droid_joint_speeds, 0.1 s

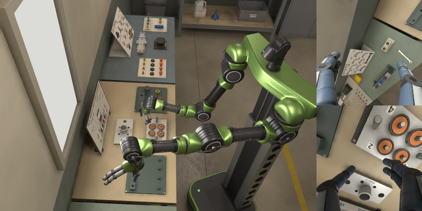R joints 24 12 93 -32 -80 -127, 517 -474 944, 0 -1 -100, -21 98 -1, 63, tips 0 -41 146, 12 39 147, -12 40 147. L joints -4 92 12 3 -115 4, 846 159 1351, 49 -3 -87, -87 -1 -49, 126, tips 0 75 145, 12 -74 147, -12 -74 147. Torso joints 737. Base. Camera 972 828 2561, -27 -63 -73, -93 35 4

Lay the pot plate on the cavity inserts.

[-0.15, 0.66, -1.01, -0.10, 0.17, 0.30, 0.49, 0.000, 0.000, 0.000, 0.000, 0.000, 0.000, 0.000, 0.000, 0.000, 0.00, 0.00, 0.00, 0.00, 0.00, 0.00, 0.00, 0.000, 0.000, 0.000, 0.000, 0.000, 0.000, 0.000, 0.000, 0.000, 0.000, 0.000, 0.000, 0.00]
